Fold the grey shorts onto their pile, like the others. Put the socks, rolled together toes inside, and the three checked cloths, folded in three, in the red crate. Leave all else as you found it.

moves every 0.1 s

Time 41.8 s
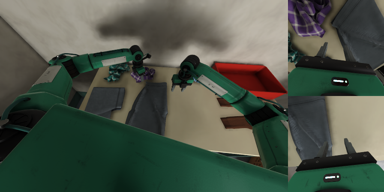C558 R557639347500600500600500493055e622600283 L494646384509599504541500409055e403587345 E517557

R502499512500516500503 L502500500500506500503
R501499513499517500500 L502500500500505500500
R500500513499517500504 L503501500499505500500e505497503
R500501513499517500500e492498508 L503501500499506500500
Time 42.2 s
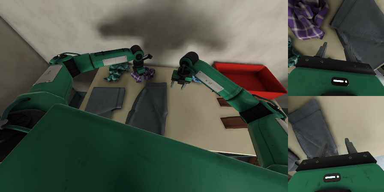C558 R557639353500600498595500468060e619600285 L495647384510600502533499406058e405586346 E517557

R500502513499517500500e494492510 L503501500499506500504
R500502513498517500500e493492510 L504501499499506500500
R499503512498516501504 L504501499499506500500
R499503513499517501500 L505501500499505499500
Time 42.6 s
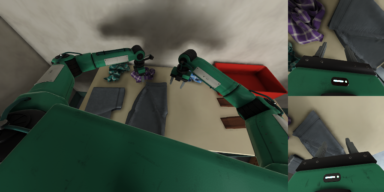C558 R557641359498600495584499445064e616598289 L497648384510600499524497403062e406586346 E517557

R499504513499517500500 L505502500499505499504
R499505514499517500500 L505502500499506500500
R498506514499516500504 L505502500499506500500
R497506513498517500500 L506502500499506500500
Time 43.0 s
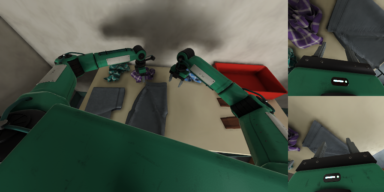C558 R557643366497600494567497426068e611599292 L499649385510599497516495401066e409587347 E517557

R497506513498517500500 L506503500499506500504
R497507513499517500500 L506504500500505500500
R496508513499516500504 L506504501500505500500
R496509513499516500500 L506504501499506500500
